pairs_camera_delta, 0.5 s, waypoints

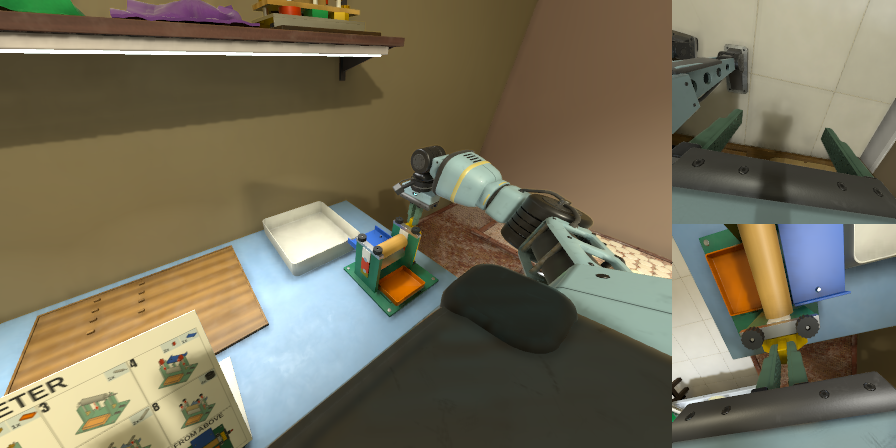R 259 -13 752, 0 80 60, -57 -49 66, 10. L -259 998 382, 1 81 59, -83 33 -44, 110. Base. Camera 1447, 0 -81 -59

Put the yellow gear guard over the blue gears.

R: position x=+3 y=+2 z=+3 rotation rx=+0.4 ry=-0.2 rz=+0.4 grip=-10 | L: position x=+0 y=-1 z=+0 | base forward=+0 left=+0 turn_left=+0.0
